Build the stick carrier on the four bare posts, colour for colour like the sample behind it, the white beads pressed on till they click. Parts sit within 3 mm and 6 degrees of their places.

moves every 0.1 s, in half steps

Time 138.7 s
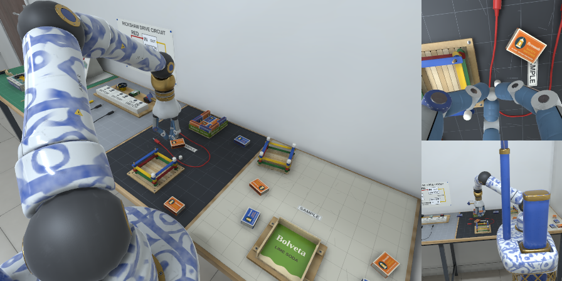C537 R461629429500600500597500522008t500488646i511507646m490505645e431529365

R429512473500530500500e443500475
R442524479500518500500
R463524486500510500500
R482514492
hold
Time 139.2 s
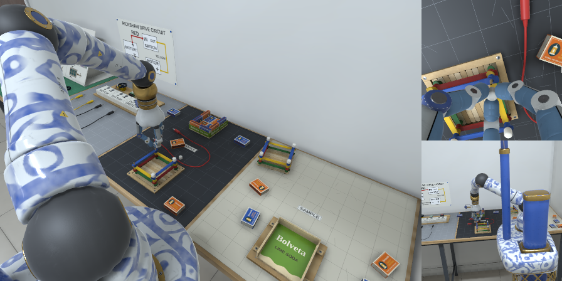C537 R450633425500600500600500509008t500488646i511507646m490505645e421529361

hold
hold
R497506501
R495514502
R497516503t500510495i489491493m511494494
R500512500
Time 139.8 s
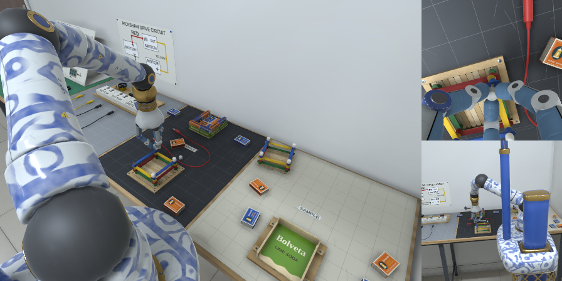C537 R449636425500600500600500510008t500488646i511506646m490505645e421531361

R501510498
R500510500
R500510500
R500510500
hold
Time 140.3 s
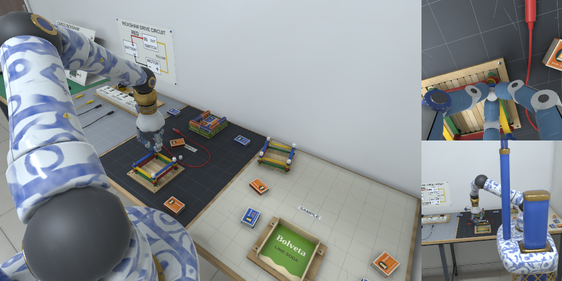C537 R449638425500600500600500510007t500488646i511506646m491506645e421532362

hold
hold
Rt500506497i493496496m505496497
R500500500t500501500i499500500m501500500
Rt500499500i501500500m499500500
